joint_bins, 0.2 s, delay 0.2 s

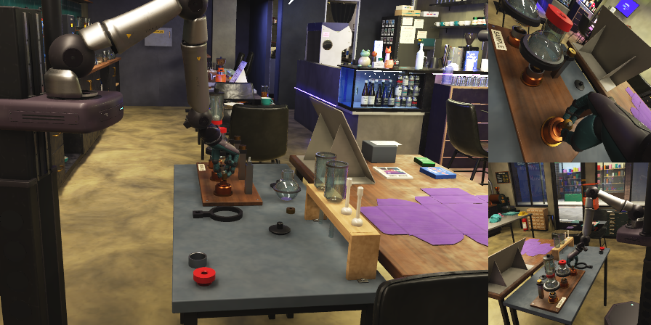R joints -24 64 13 107 0 -26 -20, 432 315 89, 0 0 -100, 69 72 0, 15, tips 15 32 124, 24 62 125, 6 62 125, -10 43 56, -22 42 51. Torso joints 824. Base. Camera 597 -1229 544, -6 96 -26, 100 7 3

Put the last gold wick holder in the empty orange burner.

128 130 128 127 128 127 128 0 128 128 128 128 128 128 128 128 128 128 128 128 128 128 128 128 128 128 128
